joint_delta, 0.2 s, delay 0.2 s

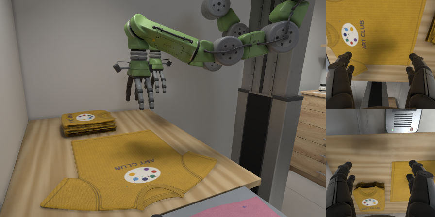R joints 21 -42 70 91 106 164 -5, 347 -305 199, 0 1 -100, 0 100 1, 126, tips 18 -74 147, 18 74 147, -18 74 147, -18 -74 147. L joints -28 13 49 47 126 140 -116, 528 -44 199, 0 1 -100, 0 -100 -1, 126, tips 18 74 147, 18 -74 147, -18 -74 147, -18 74 147. Torso joints 811. Base. Camera 796 678 379, -44 -86 -26, -89 45 3

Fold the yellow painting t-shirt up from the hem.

R505506498495502498497500 L498506494497502497504500 B499500501
